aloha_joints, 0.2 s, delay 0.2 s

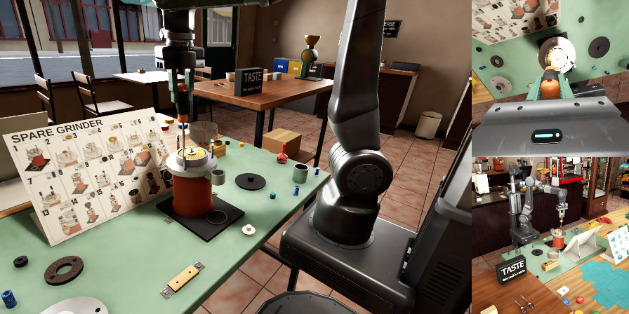R joints -32 19 77 0 84 41, 477 179 362, 0 0 -100, -16 -99 0, 31. Torso joints 408. Base. Camera -53 606 515, 56 -71 -43, -77 -64 5
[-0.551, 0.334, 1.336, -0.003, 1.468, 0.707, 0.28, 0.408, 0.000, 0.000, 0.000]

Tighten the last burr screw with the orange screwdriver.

[-0.553, 0.332, 1.345, -0.004, 1.464, 1.643, 0.20, 0.407, 0.000, 0.000, 0.000]
